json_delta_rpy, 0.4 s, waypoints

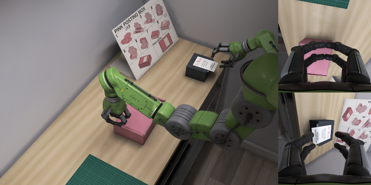R 582 -221 147, 59 39 -71, 59 39 70, 56, tips 18 -36 147, 18 36 147, -18 36 147, -18 -36 146. L 533 402 141, -3 -2 -100, 84 54 -4, 0, tips 18 8 130, 18 -5 130, -18 -6 130, -18 7 130. Base. Camera -249 810 1287, 56 -37 -74, -56 -83 0

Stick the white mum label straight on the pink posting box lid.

{"right": {"position": {"x": 0.5, "y": 0.1, "z": -0.1}, "rotation": {"roll": 0.0, "pitch": 0.1, "yaw": 0.0}, "thumb": {"thumb_x": 0.0, "thumb_y": 0.7, "thumb_z": -0.1}, "index": {"index_x": 0.0, "index_y": 0.6, "index_z": 0.1}, "middle": {"middle_x": 0.0, "middle_y": -0.5, "middle_z": -0.5}, "ring": {"ring_x": 0.0, "ring_y": -0.8, "ring_z": 0.1}}, "left": {"position": {"x": 0.3, "y": 0.1, "z": -0.2}, "rotation": {"roll": 0.0, "pitch": 0.1, "yaw": 0.0}, "thumb": {"thumb_x": 0.0, "thumb_y": -1.4, "thumb_z": -1.0}, "index": {"index_x": 0.0, "index_y": 2.0, "index_z": -1.0}, "middle": {"middle_x": 0.0, "middle_y": 2.8, "middle_z": -1.3}, "ring": {"ring_x": 0.0, "ring_y": -2.8, "ring_z": -1.3}}, "base": {"forward": -17.6, "left": 11.4, "turn_left": -3.4}}
